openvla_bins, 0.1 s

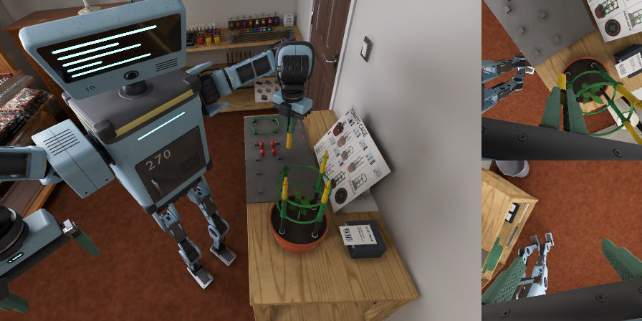R -311 196 425, 11 70 70, -70 56 -45, 110. L 163 -105 823, 8 69 72, 72 46 -52, 7. Base. Camera 973, -9 -69 -72

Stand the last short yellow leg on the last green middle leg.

128 128 128 128 128 128 255 124 134 114 128 128 128 0 128 128 128
